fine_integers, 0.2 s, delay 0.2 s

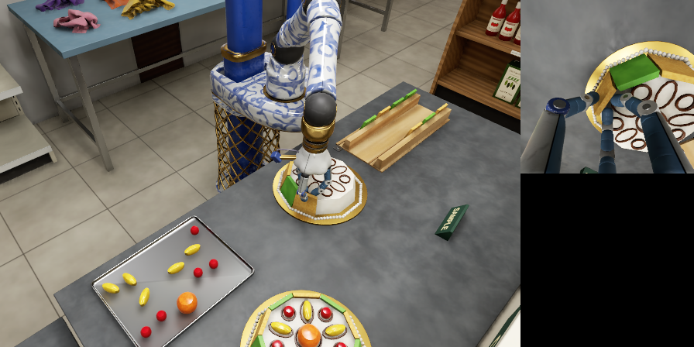R 486 -343 922, 1 -3 -100, -30 95 -3, 18, tips 0 -22 147, 12 8 147, -13 8 146. Base. Camera 931 -932 1675, -53 49 -69, 68 74 1
48604,-34328,92165,-4775,30950,-465,1847,0,-2220,14721,1217,778,14682,-1289,778,14633,0,0,0

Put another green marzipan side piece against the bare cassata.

48531,-34263,92542,-4779,30954,-463,2495,0,-2009,14695,1792,1065,14701,-1698,977,14647,6,25,0
